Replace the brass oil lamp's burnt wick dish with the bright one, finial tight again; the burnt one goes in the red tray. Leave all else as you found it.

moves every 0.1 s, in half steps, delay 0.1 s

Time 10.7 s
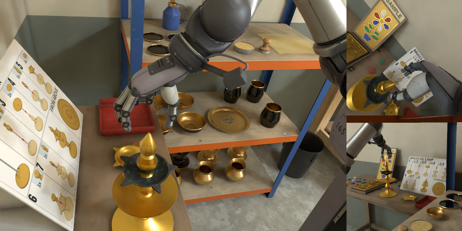C537 R496574340500600499401500487055t513505604i520574605m505573605r491534556e559513406

R501502496501636502500
R501502498501640502500e494528370
R502500499501634502500
R505500497501594502500
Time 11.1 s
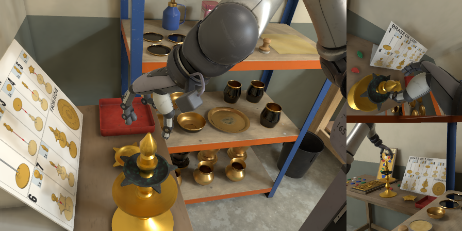C537 R496575340501600499419501558056t513505604i520574605m505573605r491534556e560513386

R505500497502550501500
hold
hold
hold
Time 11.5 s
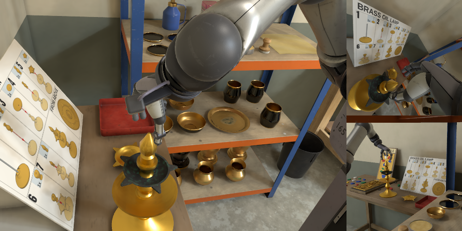C537 R496575340500600500450500586056t513505604i520574605m505573605r491534556e558518375

hold
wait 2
R499498502
hold
R499498502
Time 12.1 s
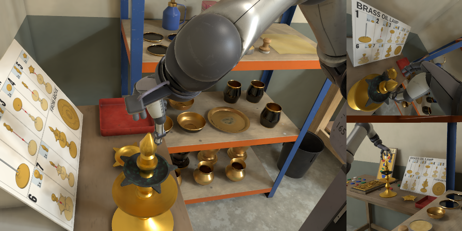C537 R496575340500600500450500586056t513505604i520574605m505573605r491534556e558519375

hold
hold
R504512499500502500500
R506528500t500504500i500496500m500496500
R507546498t500512500i500489500m500488500e489512501
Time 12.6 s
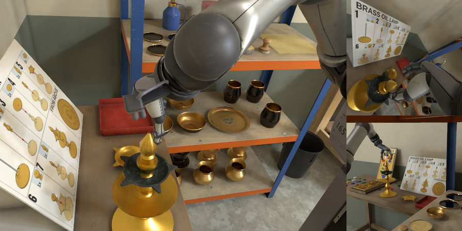C537 R496576340500600500450500587056t513505604i520574605m505573605r491534556e558519375

R506554500t500512500i500489500m500488500e487516501
R504548499t500511500i500488500m500488500e487516501
R502538499t500510500i500490500m500495500
R502522499t500503500i500494500m500495500
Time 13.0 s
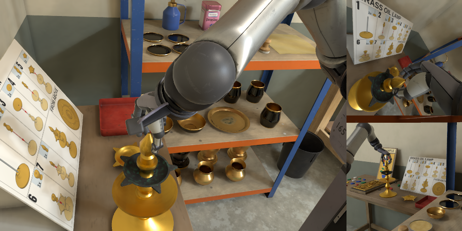C537 R497584340501600500450500587032t513517605i520562606m505561605r491534556e557521375

R502512499t500499500i500499500m500499500
Rt501511497i499494498m500493498r500500498
Rt503524492i498488496m499488495
Rt504532487i498484494m499484493r500500497
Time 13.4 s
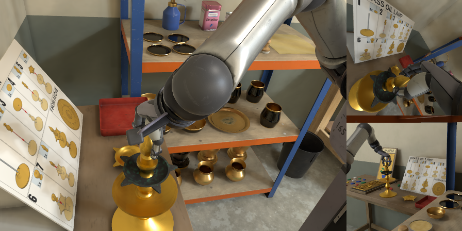C537 R497587340500600500451500587027t512519605i520558606m505559606r491534556e556522375

Ri498484495
Rt504531487i498482494m500483493r500500498
Rr500500498
R500500500500492500500r500500498
R500500500500474500500
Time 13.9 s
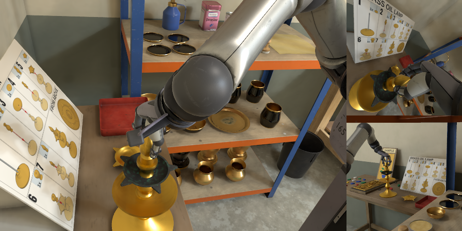C537 R497587340500600500450500587024t513521604i520558605m505557605r491534552e556522375

R500498500500456500500r500500498
R500498500500438500500
R500500500500424500500e508468560
R501500498500410500500m500485494r500501498
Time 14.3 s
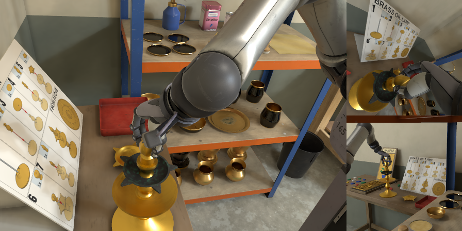C537 R497587340500600500433500575024t513521604i520558605m505557605r491534550e557518379

R501500498500396500500
R501500498500384500500e498488605
R501500498500376500500t502530488i498483495r500501499
R501500498498374499500
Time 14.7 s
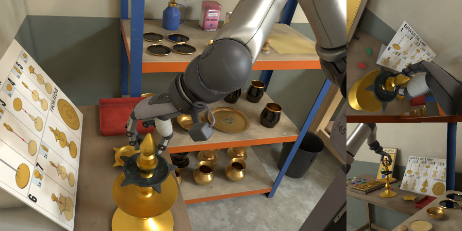C537 R497587340500600501403500526024t513521604i520557605m505557605r491535548e558514393

R501500496498374499500e476550618
R501500496500374500500t502529489i497484495r500501499
R503500497500376500500t502527490i497485495m500486495e457602598
R502500499500378500500
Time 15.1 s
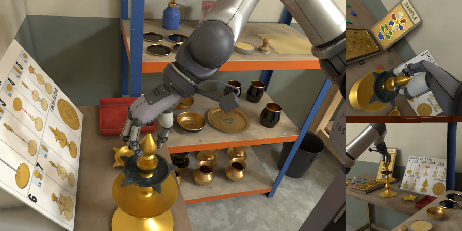C537 R497587340501600500411501454024t512521604i520557605m505557605r491536547e554520412

R501500498500378500500t503526491
R501500498500374500500m499486495e454612508
R502500499498372499500
R502500499498370499500i499486496m499488495
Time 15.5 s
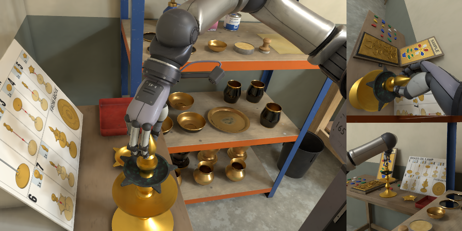C537 R496587340500600501463501407024t513520604i520557605m505557605r491536547e547538421

R502500499498368499500
R502500499500368500500t501526491
R502500499501384498500t500516496i498491498m500493498
R502500499501422498500t500502500i499498500m500498500
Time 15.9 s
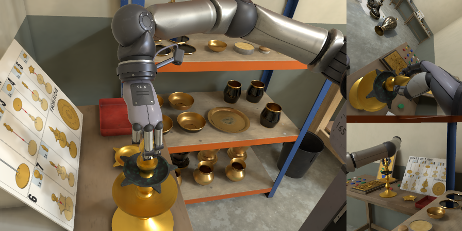C537 R496587340499600500537501407024t514520604i521558605m504557605r491536547e540549409

R502500499501460498500t500498500i499501500m500501500
R502500501500484500500t500498500i500502500m500502500
R502500501502510501500t499497500i500503500m500504500
R502500501502558501500t499495500i500505500m500505500r500499501e503498573
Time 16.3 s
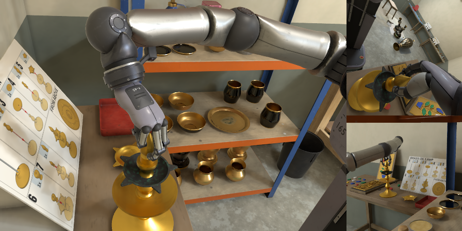C537 R496587340500600499566499425028t514518605i520560606m504558605r491536547e539551397

R502498501502602501500t499497500r500499504
R504498501499630502500t499499500i500502500m501502500r500497505
R506496500498638501500r500498506e539450614
R507496498498636501500r500499505
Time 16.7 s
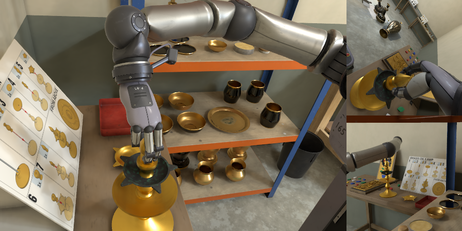C537 R496587341500600502526502403036t513514605i520564606m505563606r491535550e541549412

R505496495496632501500
R505498495496626501500t500501500
R505498497496622501500r500500501
R502498499498622501500
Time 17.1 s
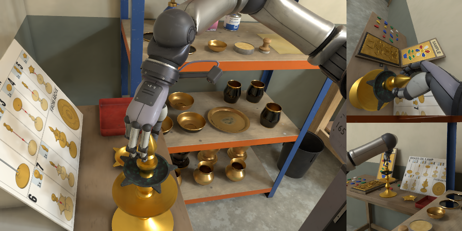C537 R496587340500600502450501413036t513515605i520564606m505563606r491534555e548534421

R501496498498626501500e549394404
R500496500499632502500
R500496500499638502500e532446374
R498498499499642502500
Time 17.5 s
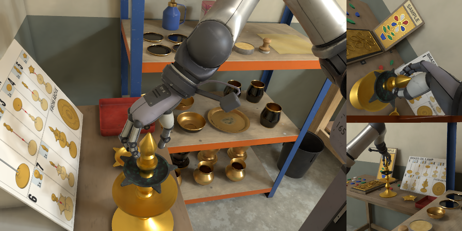C537 R497587340501600501405501468035t513515605i520564606m505563606r491533555e557516407

R499498498499644504500
R501498496499644502500e499524373
R503498497501644502500
R505500495500620500500i500494500m500494500
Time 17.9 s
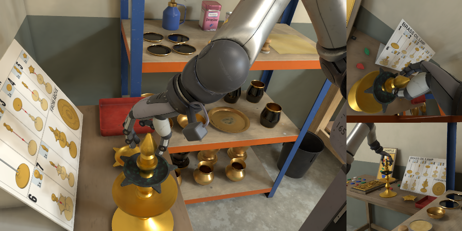C537 R496587341500600500412500548036t513515605i520564606m505563606r491533555e560514385

R507500496501576498500
Ri500493500m500494500
Rt500504499i500497499m500498499
R504500499500502500500t501515497i499494498m500494497r500501499
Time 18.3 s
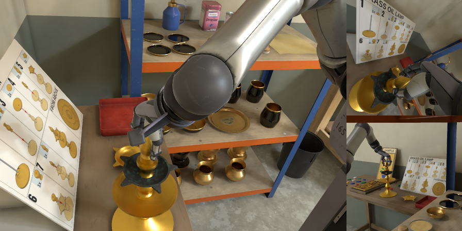C537 R496587340500600500449500586030t513515605i520558606m505559606r491533555e558520373

Rt502526493i498489496m499489495r500500497
Rt503532488i498484494m499485493
R502498499r500500498
Rt503531488i498483494m500483493r500500498
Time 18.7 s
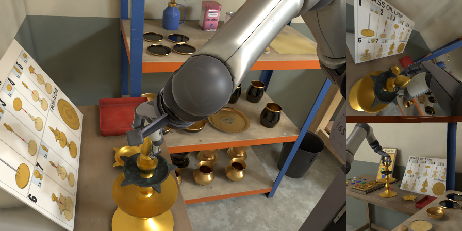C537 R496587340500600500450500587024t513520604i520557605m505557605r491534553e558520373

Rr500500498
Rr500500498
R502498499
Rr500501498
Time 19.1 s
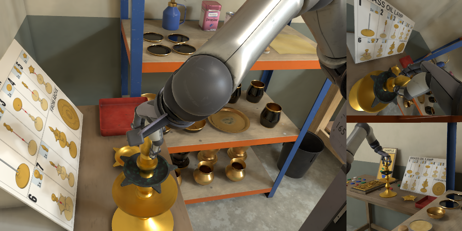C537 R496587340500600500450500587024t513520604i521556605m506557605r491534550e558520373

hold
Rt503529489i497484495m499484494r500501498
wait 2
R502498499500454500500t502525491i497486496m499487495r500501499e505476536
R502498499500408500500t502522493i497488496m499489496
R504498499500372500500t502520494i497489497r500501499e514448601
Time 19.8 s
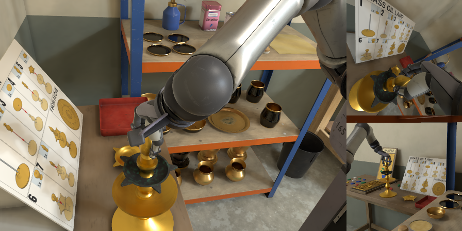C537 R496587340500600500445500584024t513520604i521556605m505557605r491535548e558520374

R504498499500360500500t502518495i498490497m500490496
R504498499500358500500t501517495e498482628
R504498499500358500500i499490497m501491497
R504498499500362500500t499516496
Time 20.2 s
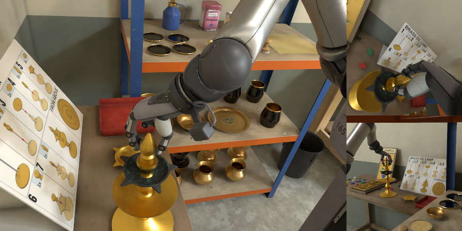C537 R496587340500600500402500522025t514520604i520557605m504557605r491536547e559512392

R505498497500364500500t499515496m500492497e465566629
R504498499500370500500m500491497e452598622
R502498499498376499500
R502498501498378499500i499491498
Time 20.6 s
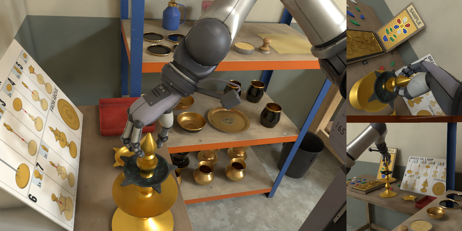C537 R497587340501600501416501446025t512520604i520557605m505558605r491536547e554521414

R502498501498376499500t502515496
R502498501498372499500i499492498e454608496
R502498501498366499500i498492498
R502500499498360499500
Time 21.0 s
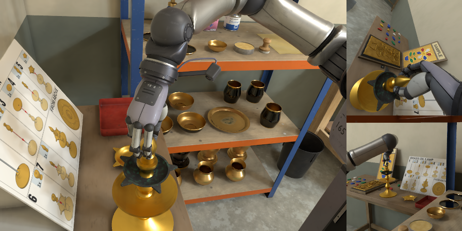C537 R497587340501600501472501404025t513519604i521556605m505557605r491536547e546540421

R502500499498356501500
R502498499498368501500t500510498i499494498m500495498
R502498499498410499500t500502500i500499500m500499500
R502498499500466500500t499499500i500501500m500501500
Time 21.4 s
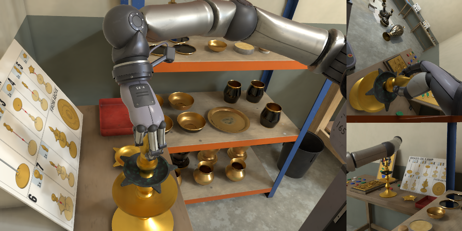C537 R497587340500600500550500413025t514519604i520557605m505557605r491536547e540549404

R502498499502538501500t499498500i500502500m500503500e504498545
R502498501503594503500t499497500i500504500m500504500
R502498501501628502500t499497500i500504500m500504500
R504498501499638502500e539452614
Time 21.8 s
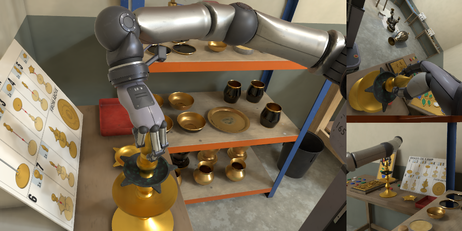C537 R496587340500600501546501411031t513516605i520559606m505560605r491536547e540549406

R505498497498638501500t499500500i500503500m500502500r500499501
R505498495496632501500r500499504
R505496495496626501500i500501500r500498505
R505496497496622501500r500498506
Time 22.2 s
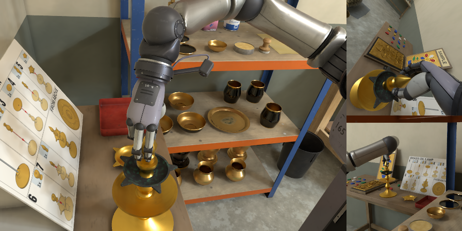C537 R497587340500600502468502405036t513515605i520563606m505563605r491535548e547539421

R504498499498622501500r500499504
R502498501498626501500r500500503
R500496500499632502500r500500502e550410377
R498496499499638502500
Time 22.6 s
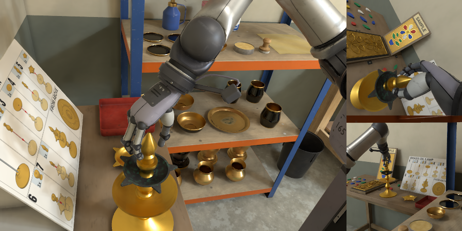C537 R497587340501600501414501449036t513515605i520564606m505563605r491534554e556518411

R498496499499642502500
R498498499499644504500
R501498498501644502500e501526374
R503498497501644502500
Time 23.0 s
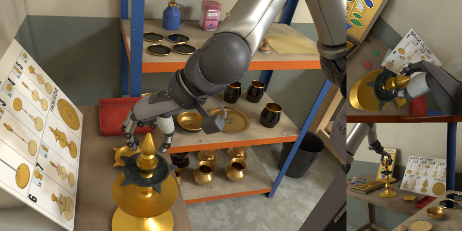C537 R497587340501600500404501527036t512515605i520564606m505563605r491534555e562511389

R505500495500622500500t500506500i500494500m500495500
R506502493500580500500
Ri500494500m500495500
R504500499t500501500m500499500
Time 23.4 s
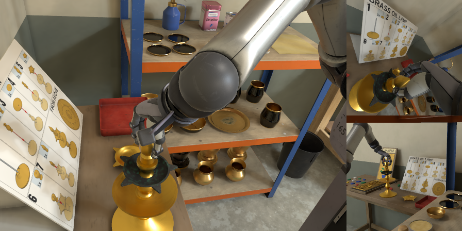C537 R496587340499600500445500584029t512518605i520560606m505560606r491534555e560518373

Rt501505499i499496499m500496499
Rt501512497i499493498m500493497r500500498
Rt502516496i498491498m500491497
Rr500500497
R504498499500496500500t501515496i498490498m499491497
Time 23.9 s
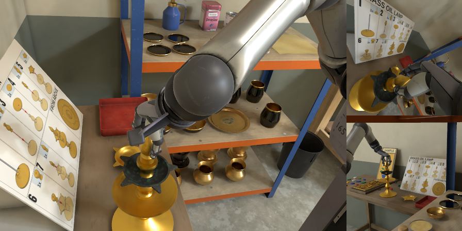C537 R497587340500600500450500587026t513520604i520558606m506559605r491534554e560519371

R502498499500458500500r500500498e506478533
R502498501501414498500r500500498
R504498501501378498500r500500498
R504498501500362500500e511456613
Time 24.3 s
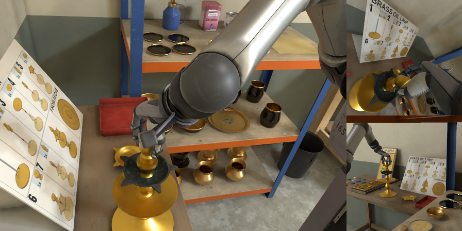C537 R496587340500600500434500575025t513520604i520558606m504558605r491534551e560516376

R504498499500358500500t500516496m501493498r500501498
R504498499500356500500
R504498499500358500500e470532641
R505500497498360499500r500501498e452570646
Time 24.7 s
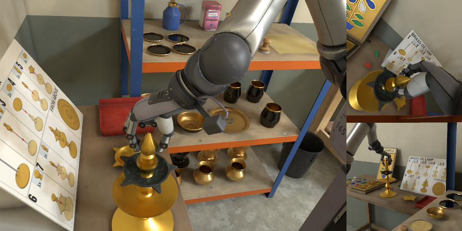C537 R497587340500600501400500504025t513520604i520558606m505558605r491534549e561511395

R502500499498368499500
R502498501498374499500e443620609
R502498501499376502500
R500500500500374500500
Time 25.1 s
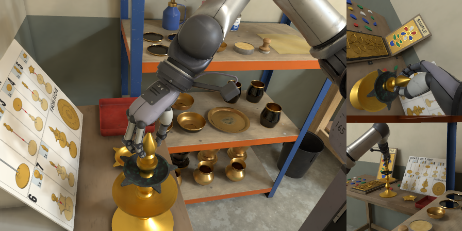C537 R497587340501600501427501432025t512520604i520558606m505559606r491535547e553524417

R500500500498372499500
R501500498498366499500
R502500499498360499500e452576416
R502500499498356499500
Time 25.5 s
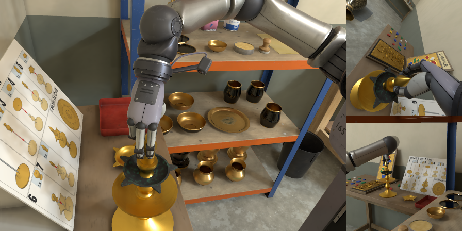C537 R497587340500600501492501400025t513520605i520558606m505558605r491535547e544542419

R503500497498368499500t500511497i500494498m500495498r500501500
R503500497498410499500t500502500i500499500m500499500r500501500
R503500497500466500500t500499500i500501500m500501500r500499500
R502500499502538501500t499498500i499503500m500503500r500499500
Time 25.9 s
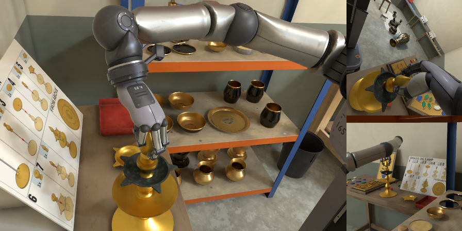C537 R497587340500600499561499421026t513519605i520558606m505558605r491536547e539550400

R502500499504594501500t499498500i499504500m500504500e517482606
R504498501501626502500t499497500i500506500m500505500r500500501
R504496499499638502500i500504500m500503500r500499504
R504496499498638501500t500499500i500502500r500498505
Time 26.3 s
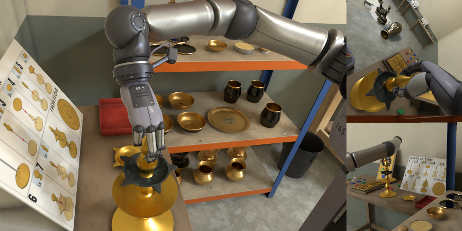C537 R496587340500600502528502404033t513516605i519562606m505562605r491535547e541548411

R505498497496634501500r500499505
R505498497495628503500i500499500r500500504
R503498497498622501500r500500503
R503496497498622501500e560376419
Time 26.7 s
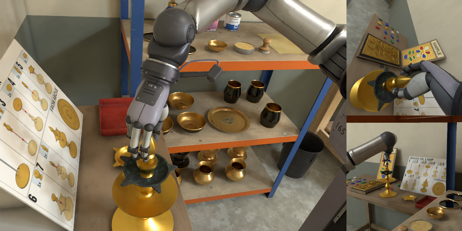C537 R497587340500600501452501413036t513515605i520564606m505563605r491534553e549532420

R501496498498624501500
R500496500499630502500r500500501
R498496501499636502500e549440360
R498496501499642502500
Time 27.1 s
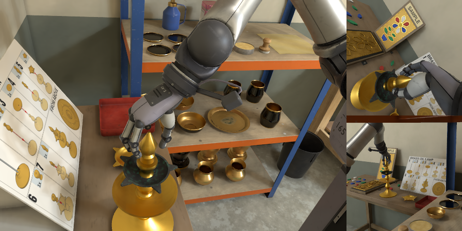C537 R497587340501600500406501466036t513515605i520563606m505563605r491533555e559513404

R498498499501644504500e518504366
R501498498501644502500
R503500497501644502500e482554391
R506500493500624500500t500506500i500494500m500495500e469564423
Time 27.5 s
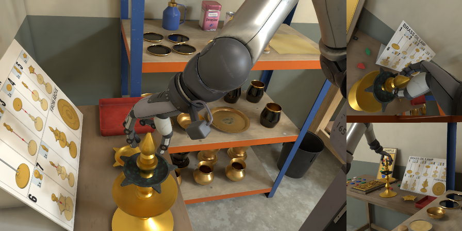C537 R496587341500600500411500546036t513515605i520563606m505563605r491533555e563511382

R508502494500580500500e472550457
R507502498501538498500t500506500i500493500m500495500
Rt500501500i500498500m500499500
Rt501507499i500495499m500497499r500500499
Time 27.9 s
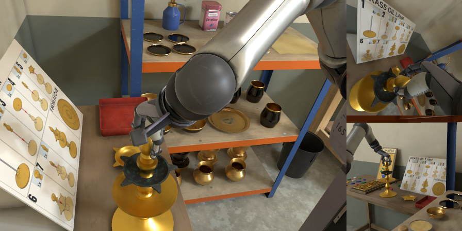C537 R497587340500600500449500586028t512519605i520559606m506560606r491533555e559519372

Rt501513497i499493498m500494498r500500498
R502500499500500500500t502517495i499490497m499492497r500500497
hold
R502498499500496500500t501517495i498489497m499491497r500500498
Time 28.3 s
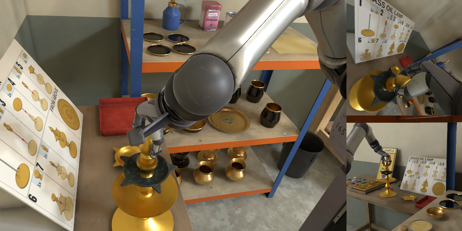C537 R497587340500600500450500586026t513521605i520558606m506559605r491534554e559520372

R502498501500458500500r500500498
R502498501500414500500r500500498e517452561
R504498501500378500500
R504498501500364500500r500500498e509456612
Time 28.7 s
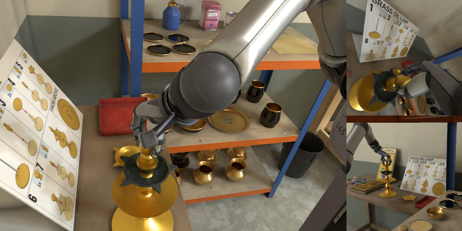C537 R497587340500600500433500575025t513521604i520558606m504558605r491534551e560516376

R502498499500358500500
R502498499500356500500
R502498499498358499500m501493498r500501498e472532642
R503498497498362499500e454570645
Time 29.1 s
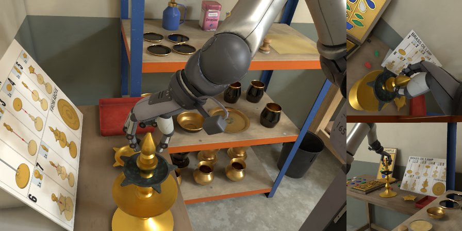C537 R497587340500600501400500503025t513521604i520558606m504558605r491534549e561511395

R502498499498368499500
R502498499499374502500e444618607
R502498499499376502500r500501499
R501498498499374502500
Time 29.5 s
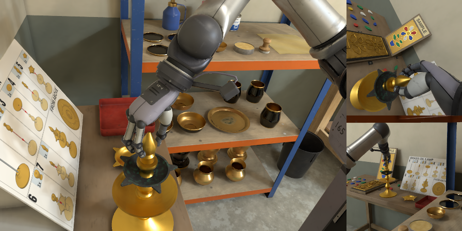C537 R497587340501600500427501432025t512521604i520558606m505559605r491535548e553524417

R501498498500370500500
R501498498500364500500
R503498497498360499500e454574417
R503498497498358499500
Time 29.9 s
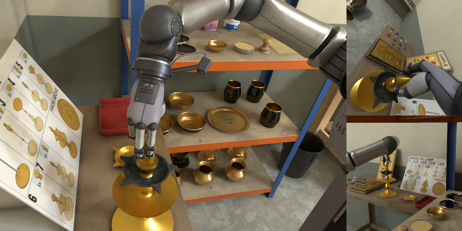C537 R497587340500600502492502400025t513520605i520558606m506558605r491535547e544542418

R503498497498370499500t501511498i499493499m500495499
R505498497498410499500t500503500i500498500m500499500
R505498497500466500500t499499500i500501500m500501500
R502500499502536501500t499498500i500503500m500503500
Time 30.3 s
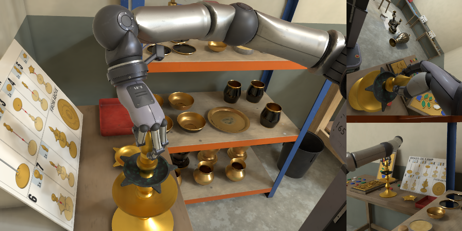C537 R497586340500600499561499420026t514519605i520558606m506558605r491535547e539550400

R502500499504592501500t499498500i500504500m500504500e517482604
R504498501502626501500t499497500i500504500m500504500
R504496499499638502500
R504496499498638501500t500499500i500502500r500499503e546428581
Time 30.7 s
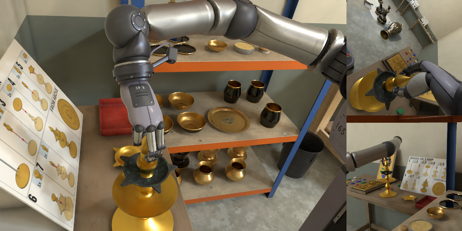C537 R496587340500600501528501404033t513516605i520562606m506562605r491535547e541547411

R505498497498634501500r500498505
R505498497496626501500r500498505
R505498497498622501500r500499505
R503498497498622501500r500500504
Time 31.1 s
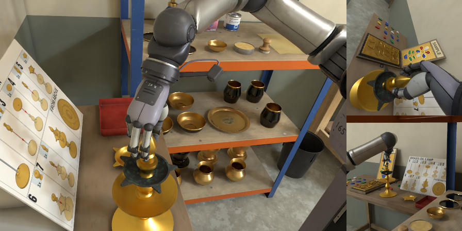C537 R497587340500600502452501413036t513515605i520563606m506563605r492534551e549533421

R501496498498626501500
R500496500498632501500
R498496501499636502500e549440358
R498496501501642502500
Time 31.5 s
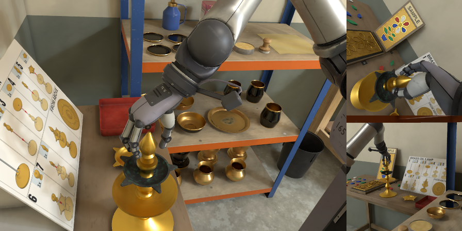C537 R497587340501600500406501466036t513515605i520563606m506563605r491533555e559513404

R498496499501644502500e518504366
R501498498501644502500
R504500495499644502500e482554391
R506500493500622500500t499507500i500493500m500495500e469562423
